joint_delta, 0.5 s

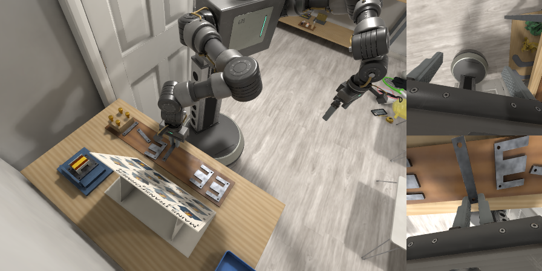R joints 100 4 111 130 66 -6 19, 313 -484 89, 0 -1 -100, -86 -51 0, 15. L joints 118 -2 -120 63 -75 39 153, 611 71 279, 0 0 -100, 0 -100 0, 110. Torso joints 748. Base. Camera 785 -710 901, -45 36 -82, 54 84 7

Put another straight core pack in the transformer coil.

R541683426512504535321485 L503501500500498503498500 T497 B500500500
